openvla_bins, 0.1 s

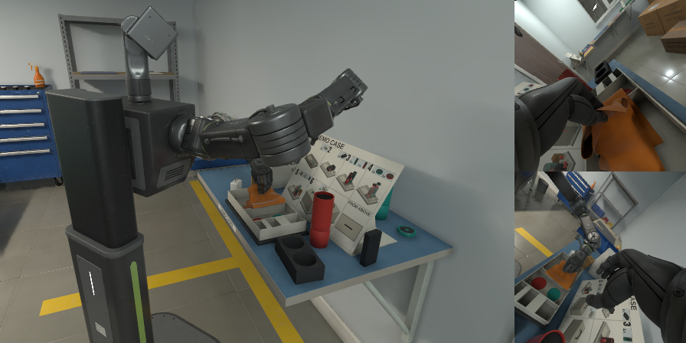R 145 -99 912, -11 85 52, -42 -51 75, 40, tips 12 13 104, 18 66 105, 3 66 106, -10 66 103, -24 68 92. L 9 70 1124, 7 99 12, -40 -9 91, 0, tips 8 -32 105, 14 -43 106, 3 -45 107, -11 -39 103, -24 -40 92. Base. Camera 1357, 3 -93 -36

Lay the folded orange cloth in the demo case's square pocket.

128 128 128 128 128 128 128 128 128 128 128 128 128 128 128 128 128 128 128 128 128 128 126 132 133 128 128 128 0 128 128 128 128 128 128 128 128 128 128 128 128 128 128 128 128 128 128
